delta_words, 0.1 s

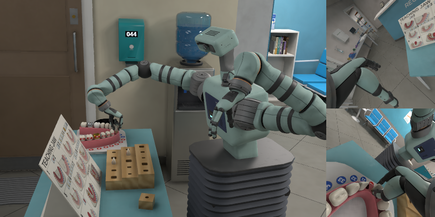R -213 661 1652, 1 100 0, 100 -1 -8, 4, tips 13 27 104, 14 50 105, 6 38 53. L 180 376 955, 0 100 0, 68 0 73, 81, tips 13 10 103, 18 -89 104, 3 -90 105. Base. Camera 736, 1 32 95, 100 -3 0

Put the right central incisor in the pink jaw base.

R down 10 tipaway 0 close 4t501511497i502490496m500500500 L right 0
